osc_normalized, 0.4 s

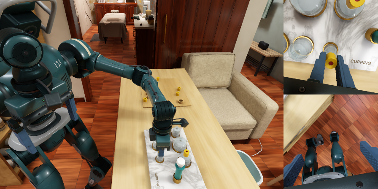R 340 -142 331, 0 0 -100, 0 -100 0, 110. L 538 111 80, 3 1 -100, 48 -88 0, 20. Base. Camera 667 -290 637, -39 72 -57, 88 48 0

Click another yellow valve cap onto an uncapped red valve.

[0.000, 0.000, 0.000, 0.000, 0.000, 0.000, -1.00, 0.005, -0.003, 0.075, 0.000, 0.000, 0.000, 0.82, 0.000, 0.000, 0.000]
